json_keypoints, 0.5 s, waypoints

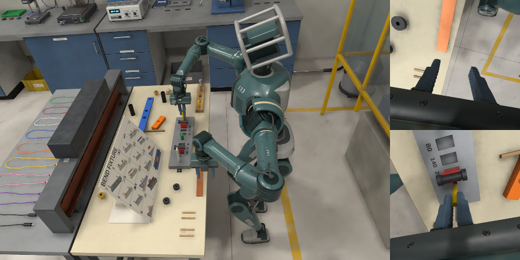R 431 -118 111, 0 0 -100, 100 0 0, 9. L 287 341 131, 0 1 -100, -100 -3 0, 50. Base. Camera 204 1107 1099, 10 -73 -67, -99 -6 -9
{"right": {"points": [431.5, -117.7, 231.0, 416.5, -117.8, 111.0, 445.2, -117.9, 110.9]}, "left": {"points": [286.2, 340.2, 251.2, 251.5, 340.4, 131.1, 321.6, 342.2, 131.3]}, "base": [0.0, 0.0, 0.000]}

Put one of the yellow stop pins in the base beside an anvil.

{"right": {"points": [431.8, -118.2, 219.5, 420.9, -117.8, 99.6, 440.9, -117.8, 99.5]}, "left": {"points": [286.0, 340.3, 251.1, 251.3, 340.4, 131.0, 321.5, 342.3, 131.2]}, "base": [0.2, -0.2, 0.000]}
